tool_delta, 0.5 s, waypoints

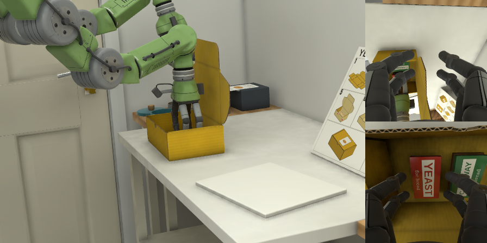R -14 417 1634, 0 100 0, -28 0 96, 63, tips 19 -40 146, 18 39 146, -18 39 146, -18 -39 146. L -17 248 1890, 26 96 -9, 92 -22 33, 39, tips 19 28 146, 18 -27 146, -18 -27 146, -18 28 146. Base. Camera 467, -2 23 97, 100 7 0

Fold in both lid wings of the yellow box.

R505418406506489458482t500509500i500490500m500491500r500509500 L502501500500499501501t500500500i500500500m500499500r500499500 B500500500
